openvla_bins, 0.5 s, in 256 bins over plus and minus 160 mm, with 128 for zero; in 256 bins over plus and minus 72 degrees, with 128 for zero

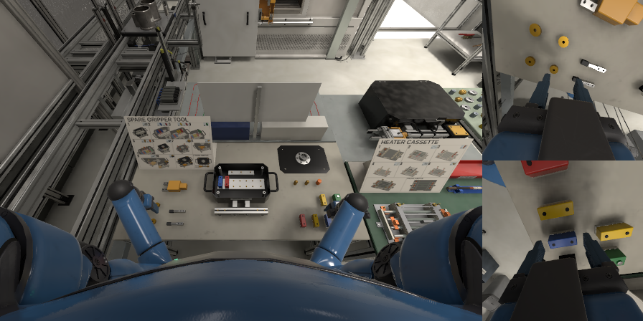R 411 272 845, 0 53 85, 0 -85 53, 78. L -399 220 799, 0 53 85, 98 -15 10, 48. Base. Head 0 58. Camera 906, 0 -53 -85

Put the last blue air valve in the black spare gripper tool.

127 135 138 128 128 128 211 128 128 128 128 128 128 130 128 128 128 128 128
